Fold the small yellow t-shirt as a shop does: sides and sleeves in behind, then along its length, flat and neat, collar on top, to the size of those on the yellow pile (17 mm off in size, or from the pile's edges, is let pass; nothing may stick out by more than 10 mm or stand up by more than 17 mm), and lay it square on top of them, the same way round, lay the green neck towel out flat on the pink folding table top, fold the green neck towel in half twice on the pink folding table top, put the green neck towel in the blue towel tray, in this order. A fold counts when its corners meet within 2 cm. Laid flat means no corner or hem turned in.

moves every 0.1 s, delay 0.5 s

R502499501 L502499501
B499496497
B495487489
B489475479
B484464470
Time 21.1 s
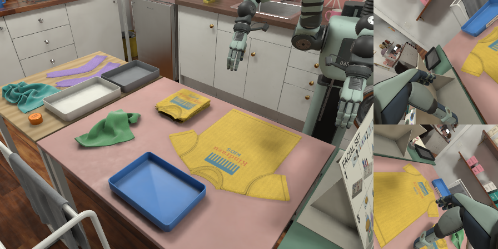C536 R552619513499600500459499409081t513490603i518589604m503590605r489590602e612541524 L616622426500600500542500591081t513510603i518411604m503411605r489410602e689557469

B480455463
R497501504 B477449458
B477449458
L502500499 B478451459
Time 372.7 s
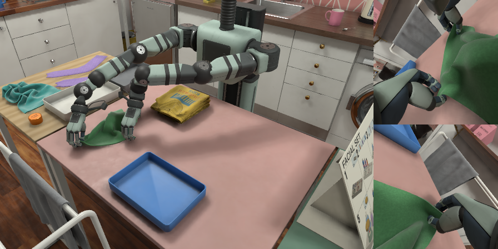C536 R398680465498599487480487403005t514535602i518549604m503554604r490551603e448623550 L443681477500600500530500595018t513475604i517445605m503443605r490447602e517624504

Rt500501500m500499500 L502500501i500505499
Rt501505499i500495499m500498500
Rt501507497i500493498m500497499 Lt500496499i500504499m500501500r500501500
Rt501508497r500499500 Lt500496499m500501500r500502500
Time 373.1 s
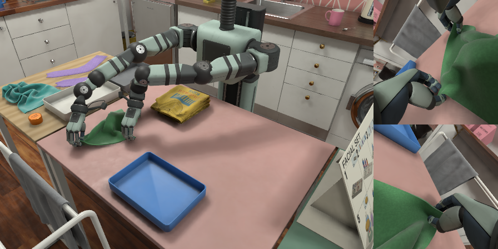C536 R397680465498599487480487403003t513535602i517549605m503551604r490549603e448623551 L443681477500600500530500595012t513471604i517447605m503446605r490448602e517624504

Ri500493498m500497499 Lt500495499i500504499m500502500
R504499502
L503500501i499505499r500501500
Rr500499500 Lt501495499m500502500r500502500
Rt501509497 Lt501495498i500506498
Lt501494498
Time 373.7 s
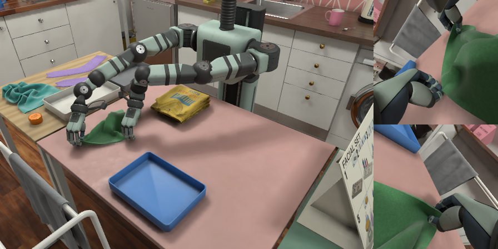C536 R397679465498599487480487403001t513535603i518548605m503549604r490546603e448622551 L443681477500600500530500595000t513463601i518451604m503450604r490451602e517624504

Li500506498m500502499r500502500
Ri499493497m500498499
Ri499492497r500499500 Le500502500
L502499501m500502499e502509495
R502499502 Le505516492
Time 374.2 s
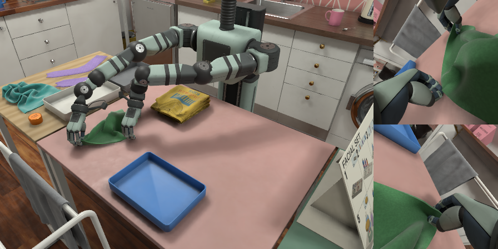C536 R398679465498599487480486403001t513535603i518548605m503549604r490545603e447622551 L443681477500600500531500595000t513462602i518452604m503451605r490454602e517624504

Le506520491
L502499500t501494498e507522493
Le507523494
Le507524496
L502500500i500504499m501503499e507523497
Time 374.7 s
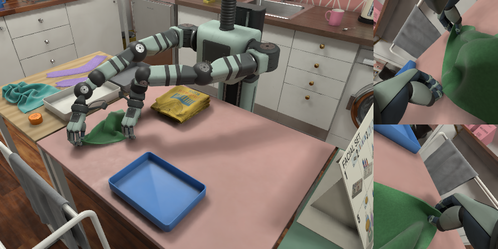C536 R398679465498599487480487403001t513535603i517548605m503549604r490544603e447622551 L443681478500600500531500595000t513462602i518452604m503451604r490455602e517626503

Le508523499
L503499500t501495498e507519500
Lt501494498i499504499m500503499r500501500e506516500
Le506514501
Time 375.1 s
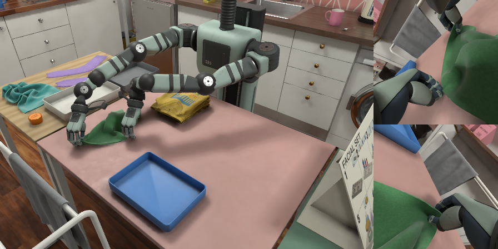C536 R397679466498599487480487403001t513535603i517548605m503549604r490544603e447622551 L443681478500600500531500595000t513462602i518454604m503451604r490455602e520635500

L501500500500499500500e505511501
Lm500504499e503508502
Lt501493497i500505498r500501500
L502500501e502506501
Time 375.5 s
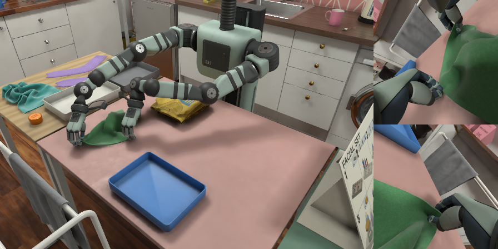C536 R398679466498599487480487403000t513535603i517548605m503549604r490544603e447622551 L444681477500600500531500595000t514461602i518455604m504451605r490455602e523645499

Le502506502
hold
Le499501504
L501500500
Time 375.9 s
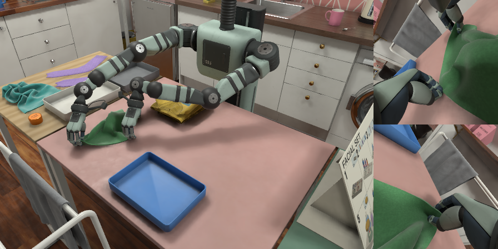C536 R398679466498599487480487403000t513535603i517548605m503549604r490544603e447622551 L444681477500600500530500595000t513461602i517455604m503452605r490456602e526651500

Le496499507
R503497502 L501497501
R503492502 L502491501500501500500
R503488503500501501500 L502486500
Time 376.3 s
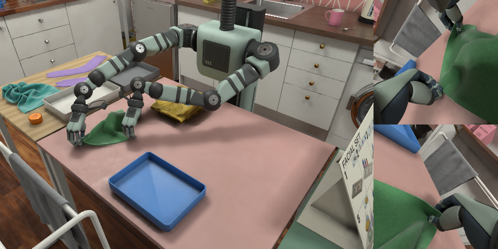C536 R397679466498599487480487403000t513535603i517548605m503549604r490544603e447622551 L444681477500600500530500595000t513461602i518455604m503452605r490457602e526653501

R503485504 L503483499500501501500
R504483505500502500500 L504481500500502501500
R505483506500502500500 L504481500500503500500
R505482507500503500500 L505480500500503500500
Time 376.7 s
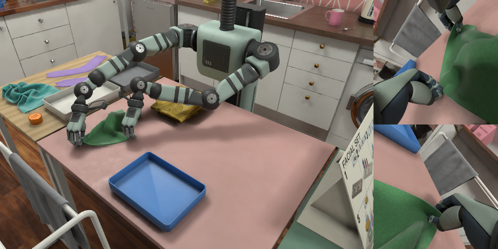C536 R398679466498599487480487403000t513535603i517548605m503549604r490544603e447621551 L444681477500600500530500595000t513461602i518455604m503452605r490457602e525653502

R505481508500503500500 L506480500499503500500
R505480510500504500500 L508480500498504500500
R507479511500504500500e495483514 L509479500498506501500
R508478513500505500500 L510479501498506501500
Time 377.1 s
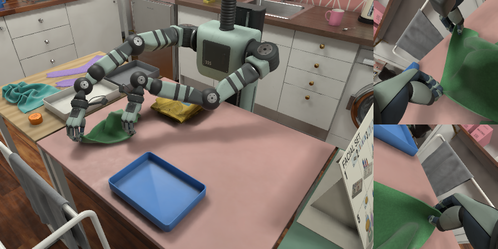C536 R398673467497599487477486404000t513535603i517548605m503549604r490544603e445612555 L444673477500600500533500594000t513461602i518455604m503452605r490457602e526651500

R509478513500505500500 L511480501498506501500
R510478513500505500500 L511479500498506501500
R512479513501506500500 L512480499498505501500
R512480513501507500500 L512480498498505501500
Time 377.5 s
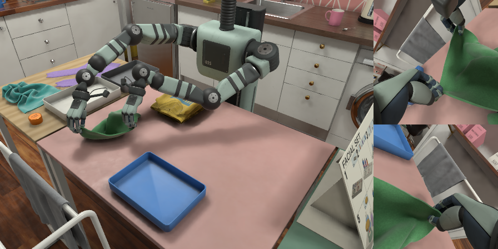C536 R400665471496599487472486405000t513535603i517548605m503549604r490544603e442602562 L447664477500600498538502592000t513461602i518455604m503452605r490457602e527650497

R513480514501507500500 L512481498498505502500e504497492
R514481515501508500500 L513481497498504501500
R515481515502508499500 L514481497498504501500
R515482515502507499500 L514482497498504501500
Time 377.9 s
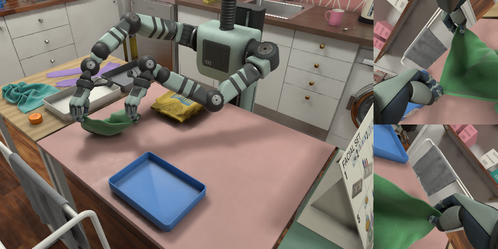C536 R403657475495599487466486407000t513535603i517548605m503549604r490544603e441595568 L450657478498600496546505589000t513461602i518455604m503452605r490457602e529651495

R515483515501507500500 L513484496498504501500
R515484515501506500500 L512484496498505501500
R516484515501505500500 L512485496499505501500
R516485514500504500500 L512486496499504501500
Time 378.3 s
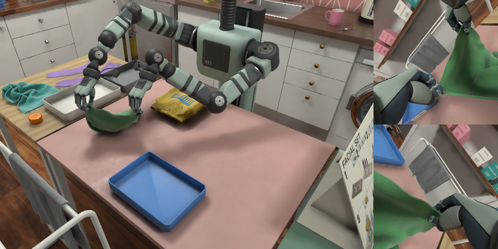C536 R408648482494599489454487412000t513535603i517548605m503549604r490544603e443584576 L455647476496600492553509585000t513461602i518455604m503452605r490457602e531650490

R516486513500504500500 L511487496499504501500
R517487513500504500500 L511488496499504501500
R517488512499503501500 L511488496499504501500
R517489511499503501500 L510489496498503501500
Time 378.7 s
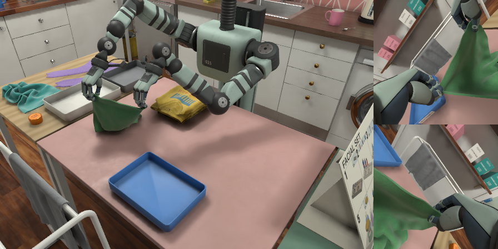C536 R414641489494599491446489417000t513535603i517548605m503549604r490544603e446578581 L460640474493599490558512580000t513461602i518455604m503452605r490457602e533650488

R517490510499503501500 L509490497499503501500
R516490509498502502500 L508491496499504501500
R515491509 L508492496499503501500
R514493508499501501500 L507493497499503501500
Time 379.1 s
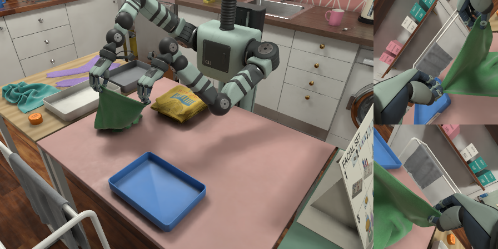C536 R420635494494599491441489420000t513535603i517548605m503549604r490544603e447574586 L464635473491599489563514577000t513461602i518455604m503452605r490457602e534650488

R514494507499502501500e501498504 L507494498
R511495505499501501500e500499503 L506495498500502500500
L503497499
hold
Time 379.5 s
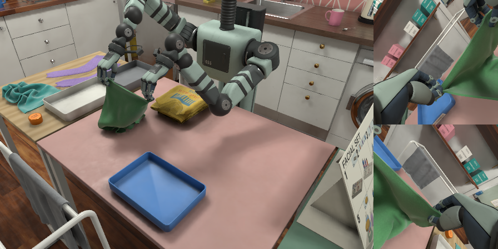C536 R428631499491599488438485423000t513535603i517548605m503549604r490544603e450570591 L468631471489599488567516572000t513461602i518455604m503452605r490457602e534650487

hold
R501499501
hold
hold
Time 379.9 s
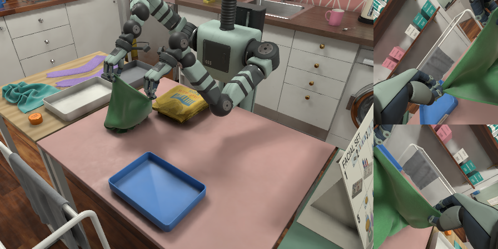C536 R432629501489599487437483424000t513535603i517548605m503549604r490544603e451569593 L470628470488599488569517570000t513461602i518455604m503452605r490457602e535650486

R501499500
hold
R501499500
hold
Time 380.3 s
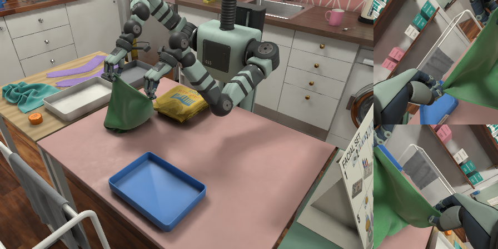C536 R432629501489599487437483424000t513535603i517548605m503549604r490544603e451569593 L470629470488599488569517570000t513461602i518455604m503452605r490457602e535650486

hold
R502497500 L502498500
R502493500e500495498 L502494500e501494498
R501488500e500489498 L502488500e501488499
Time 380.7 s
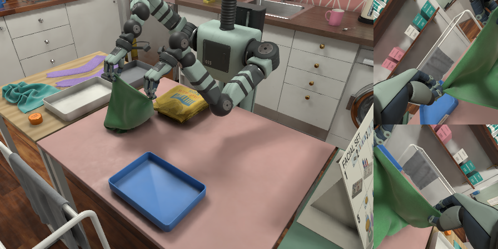C536 R432629501489599487437483424000t513535603i517548605m503549604r490544603e451569593 L470629470488599488569517570000t513461602i518455604m503452605r490457602e535650486

R501482501e499483498 L502482500e501483500
R502478501e499480498 L501477501500500501500e500479501
R502474501e501478499 L501474501e498476500
R501475500e501479499 L502474500e498477500
R502476500e501480498 L502476500e498478501
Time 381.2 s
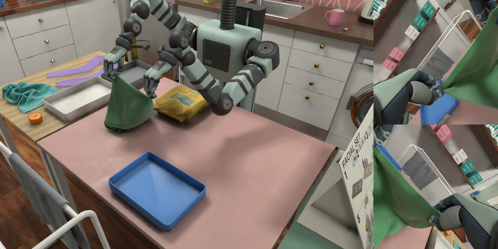C536 R432627501489599487437483424000t513535603i517548605m503549604r490544603e451568593 L470627470488599488569517570000t513461602i518455604m503452605r490457602e535649486

R502479500e500481498 L501480500e499481501
R501479500e500481498 L501480500e500481500
R501481501e499481498 L502481501e500481500
R502480501e499481498 L502480501e500481501
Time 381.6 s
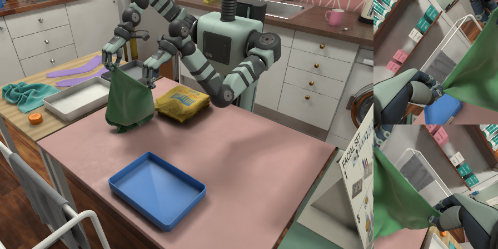C536 R432615501489599487437483424000t513535603i517548605m503549604r490544603e451556593 L470615470488598488569517570000t513461602i518455604m503452605r490457602e534637486

R502479501e499480498 L502479500e500480501
R502479500e499480498 L502479500e500480500
R502479500e500480498 L502479500e500480500
R501479500e500481498 L501479500e499480501
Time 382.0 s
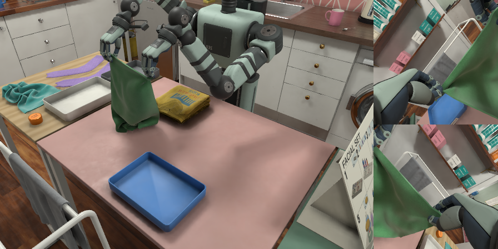C536 R432607501489599487437483424000t513535603i517548605m503549604r490544603e451550593 L470607470488598488569517570000t513461602i518455604m503452605r490457602e534630486

R501479500e499481498 L501480500e499480501
R502479501e499480498 L502480501e500480500
R502479501e500480498 L502479501e500480500
R502479501e500481498 L502479500e499480501
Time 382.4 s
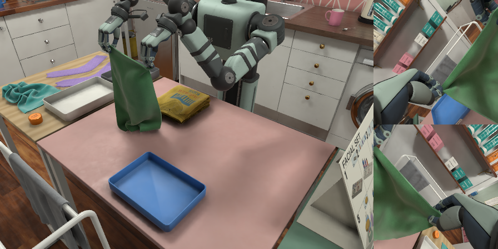C536 R432598501489599487437483424000t513535603i517548605m503549604r490544603e451541594 L470598470488598488569517570000t513461602i518455604m503452605r490457602e534621486

R502483500e498483497 L502483500e501484501
R501489500e497486497 L502489500e502488501
R501495500
hold
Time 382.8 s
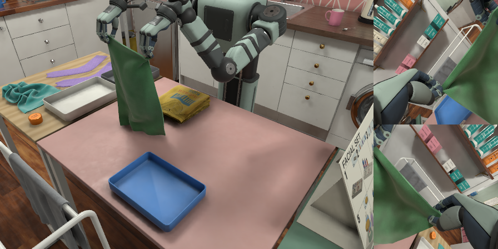C536 R432588501489599487437483424000t513535603i517548605m503549604r490544603e451529594 L470588470488598488569517570000t513461602i518455604m503452605r490457602e535610486

hold
hold
hold
L502498501
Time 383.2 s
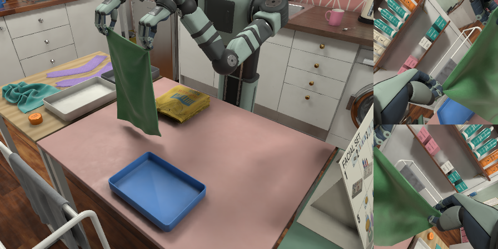C536 R432583501489599487437483424000t513535603i517548605m503549604r490544603e451524593 L470584470488598488569517570000t513461602i518455604m503452605r490457602e535605486

hold
hold
hold
hold
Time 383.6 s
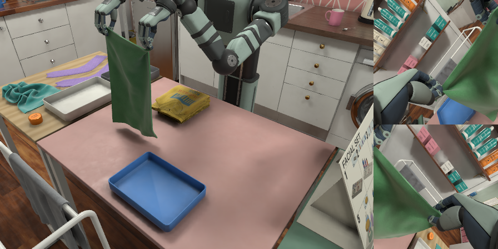C536 R432584501489599487437483424000t513535603i517548605m503549604r490544603e451524593 L470584470488598488569517570000t513461602i518455604m503452605r490457602e535605486

hold
hold
hold
hold
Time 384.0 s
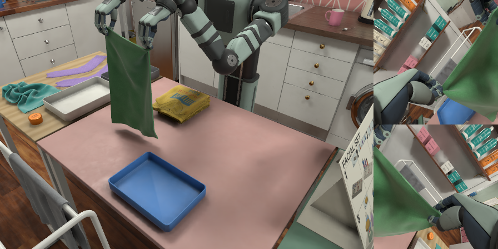C536 R432584501489599487437483424000t513535603i517548605m503549604r490544603e451524593 L470584470488598488569517570000t513461602i518455604m503452605r490457602e535605486

hold
hold
hold
hold
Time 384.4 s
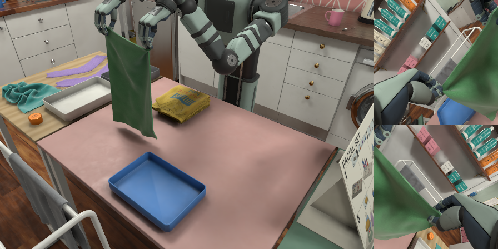C536 R432584501489599487437483424000t513535603i517548605m503549604r490544603e451524593 L470584470488598488569517570000t513461602i518455604m503452605r490457602e535605486

hold
hold
hold
hold
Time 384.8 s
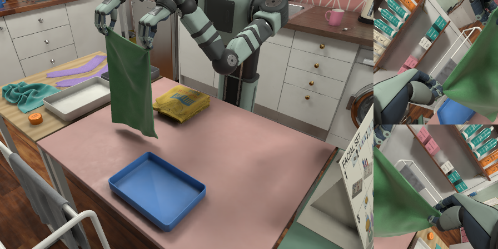C536 R432584501489599487437483424000t513535603i517548605m503549604r490544603e451524593 L470584470488598488569517570000t513461602i518455604m503452605r490457602e535605486

hold
hold
hold
hold
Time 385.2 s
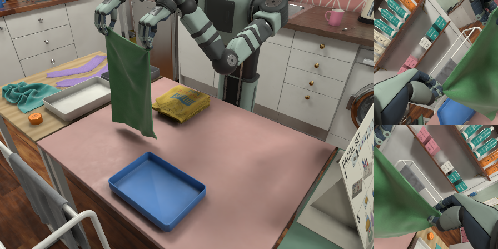C536 R432584501489599487437483424000t513535603i517548605m503549604r490544603e451524593 L470584470488598488569517570000t513461602i518455604m503452605r490457602e535605486

hold
hold
hold
hold
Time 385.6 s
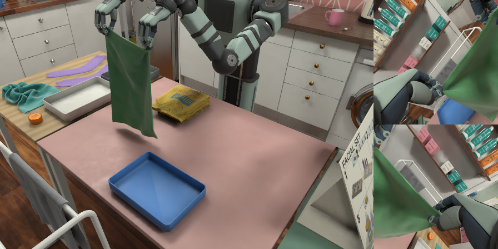C536 R432583501489599487437483424000t513535603i517548605m503549604r490544603e451524593 L470584470488598488569517570000t513461602i518455604m503452605r490457602e535605486

Le502495495
hold
hold
hold
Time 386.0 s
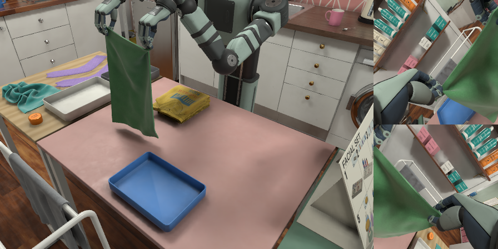C536 R432583501489599487437483424000t513535603i517548605m503549604r490544603e451524593 L470584470488598488569517570000t513461602i518455604m503452605r490457602e535605486

hold
hold
hold
hold
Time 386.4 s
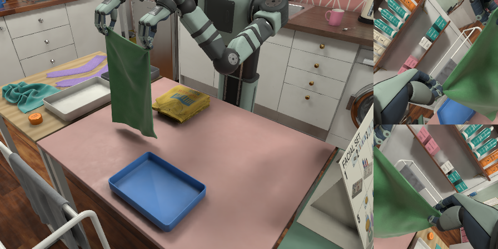C536 R432583501489599487437483424000t513535603i517548605m503549604r490544603e451524593 L470583470488598488569517570000t513461602i518455604m503452605r490457602e536604484

hold
hold
hold
hold
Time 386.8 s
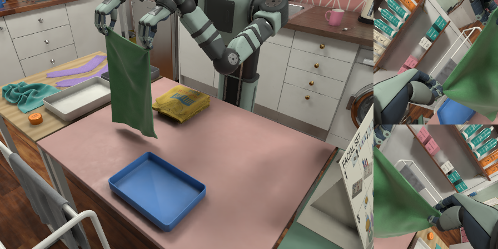C536 R432583501489599487437483424000t513535603i517548605m503549604r490544603e451524593 L470583470488598488569517570000t513461602i518455604m503452605r490457602e536604484

B500502500
B498509500
B495521500
R506498499500500501500 B493534499
B491545499
B489553500
B487559500
B487561499
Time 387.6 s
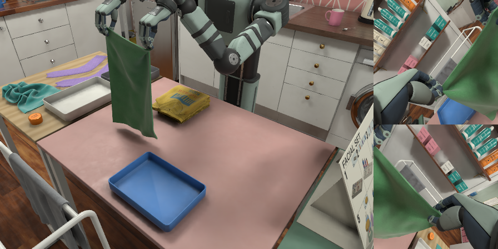C536 R433584501490599487437483424000t513535603i517548605m503549604r490544603e452524592 L471584469488599487569517570000t513461602i518455604m503452605r490457602e537604484

B487560498
B488557499
B489552500
B491545499
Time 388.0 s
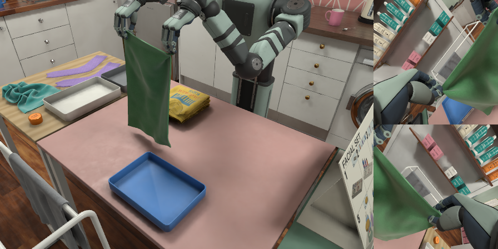C536 R454583490489598487437483424000t513535603i517548605m503549604r490544603e470523583 L491584458488598488569517570000t513461602i518455604m503452605r490457602e554604475

B493534499
B495523500
B497510500
B493503500
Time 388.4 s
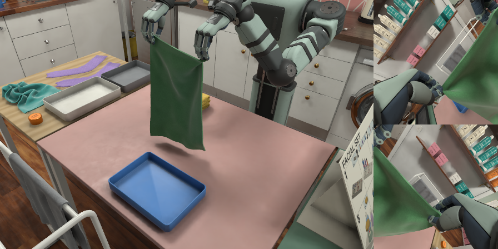C536 R479583477489598487437483424000t513535603i517548605m503549604r490544603e498524569 L517583445488598488569518570000t513461602i518455604m503452605r490457602e583604460

B481502500
L502498504 B466505500
B454508500
B447510500
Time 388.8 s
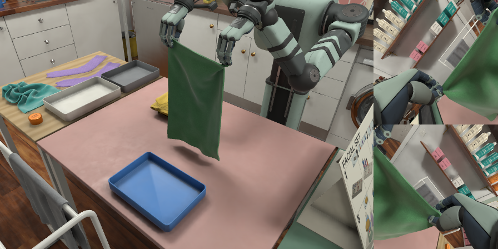C536 R490583471488599487437483424000t513535603i517548605m503549604r490544603e507524564 L527584439487598488569518570000t513461602i518455604m503452605r490457602e592604455

B447510500
B454509500
B466506500
B482503500
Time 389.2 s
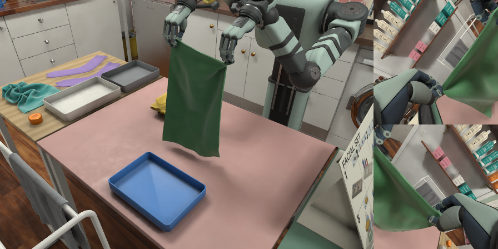C536 R497584481490599487437483424000t513535603i517548605m503549604r490544603e518523574 L535584449488599488570517570000t513461602i518455604m503452605r490457602e603603463

hold
hold
hold
hold
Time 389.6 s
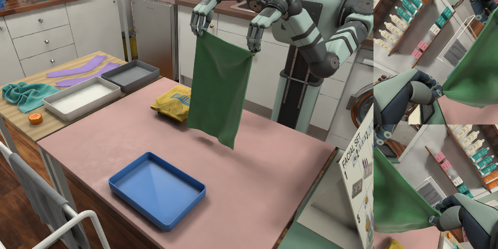C536 R516582495488598486437482424000t513535603i517548605m503549604r490544603e534524585 L553583463487598487569518570000t513461602i518455604m503452605r490457602e618604477

hold
hold
hold
hold
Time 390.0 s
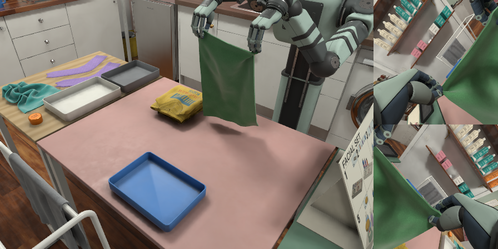C536 R514584494489599487437483424000t513535603i517548605m503549604r490544603e535524586 L552584462488599488570517570000t513461602i518455604m503452605r490457602e619604477

hold
hold
R504499498497500502500 L504499498498500503500
R506498494495499505500 L506499495495500505500
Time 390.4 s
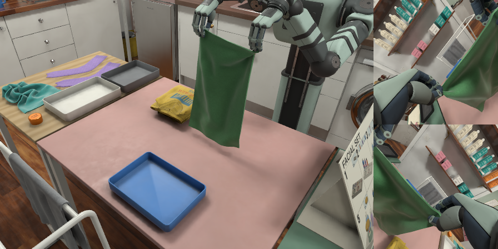C536 R516583495489598487437483424000t513535603i517548605m503549604r490544603e535524587 L553583463487598488569518570000t513461602i518455604m503452605r490457602e619604477

R507499491493499506500 L506499492493500506500
R507500489492499506500 L506499489493500507500
R506500488491499507500 L506501488493500508500
R506500487491499508500 L506500488492500509500
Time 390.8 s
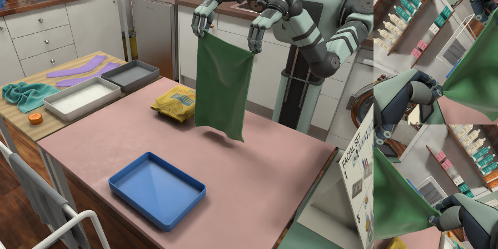C536 R515584494488598485437481425000t513535603i517548605m503549604r490544603e535524587 L553584462486598487569519569000t513461602i518455604m503452605r490457602e620604477

R507500487490499508500 L507500488491500509500
R508500487489499508500 L507500488490499509500
R508500487490499508500 L507501488491499510500
R507500487490499509500 L507501487491500510500
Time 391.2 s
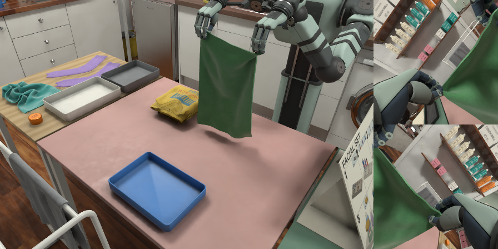C536 R517584490480595476440469426000t513535603i517548605m503549604r490544603e535524585 L554583458478595478567531567000t513461602i518455604m503452605r490457602e624607475

R507501487490499508500 L507500488491500509500
R506501488490499507500 L506500489491500508500
R506501488490499507500 L506501489492500508500
R505500489491499507500 L505501490492500508500e520509498
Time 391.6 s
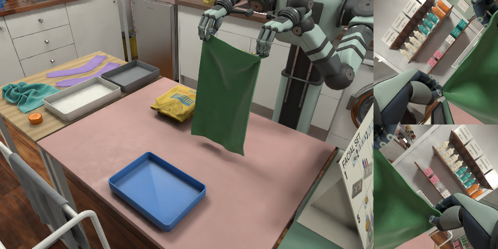C536 R519583483469586460447449432000t513536603i517548605m503549604r490544603e535525580 L556584452464586463560552561000t513461602i518454604m503452605r490457602e634614472

R505500491493499506500 L504500492493500507500e521503494
R504500493494500505500 L504500494495500505500e517501494
R503499496496500503500 L503500497497500503500
L501500500
